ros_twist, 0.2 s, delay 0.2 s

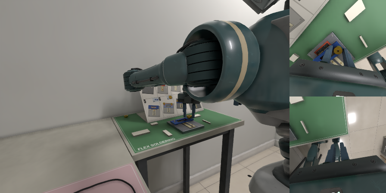R 308 -172 956, -1 0 -100, 17 -98 0, 15. L 390 55 893, 0 0 -100, -69 -72 0, 33. Base. Camera -232 440 1161, 95 -22 -21, -24 -97 -6

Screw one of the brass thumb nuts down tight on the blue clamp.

right_twist: {linear: {x: 0.000, y: 0.000, z: 0.000}, angular: {x: 0.00, y: 0.00, z: 0.00}}
right_gripper: {position: 0.015}
left_twist: {linear: {x: 0.000, y: -0.001, z: -0.003}, angular: {x: 0.00, y: 0.00, z: 2.21}}
left_gripper: {position: 0.033}
cmd_vel: {linear: {x: 0.000, y: 0.000}, angular: {z: 0.00}}
